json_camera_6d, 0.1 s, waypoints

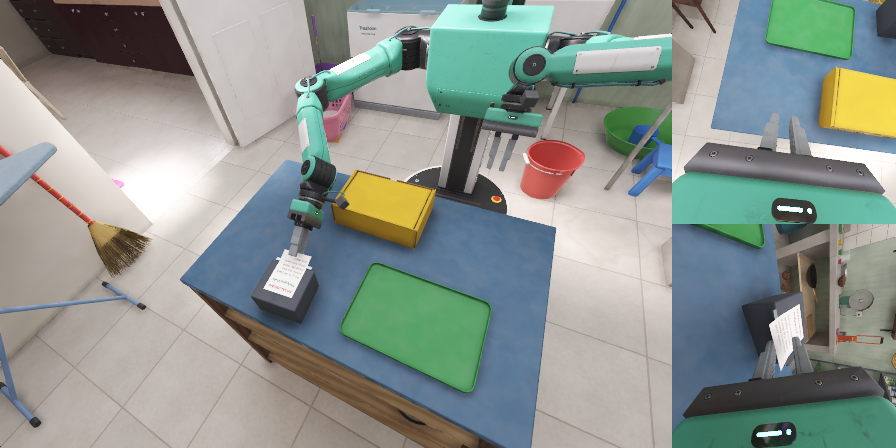R -98 70 761, -26 96 -11, -29 -18 -94, 24. L 381 -141 727, -14 92 37, -88 -29 38, 16. Base. Camera 1508, -12 -63 -77
{"right": {"position": [-0.098, 0.070, 0.761], "rotation": [0.920, 0.213, -0.329, -0.293, -0.182, -0.939], "gripper": 0.024}, "left": {"position": [0.381, -0.141, 0.727], "rotation": [-0.458, 0.273, -0.846, -0.878, -0.291, 0.381], "gripper": 0.016}, "base": [0.000, 0.000, 0.000]}

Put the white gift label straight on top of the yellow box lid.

{"right": {"position": [-0.099, 0.068, 0.759], "rotation": [0.923, 0.207, -0.325, -0.291, -0.177, -0.940], "gripper": 0.024}, "left": {"position": [0.381, -0.141, 0.727], "rotation": [-0.453, 0.266, -0.851, -0.879, -0.294, 0.376], "gripper": 0.016}, "base": [0.000, 0.000, 0.000]}
